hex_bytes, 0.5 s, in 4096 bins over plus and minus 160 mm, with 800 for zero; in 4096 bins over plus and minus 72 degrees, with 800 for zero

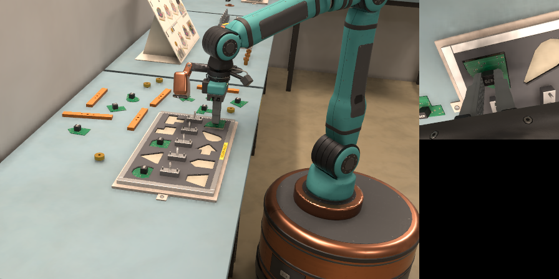R 55 606 1368, 0 100 0, -16 0 -99, 15. Camera 647, 3 44 90, 100 -6 0

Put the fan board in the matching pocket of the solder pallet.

80380383E800800800B0E
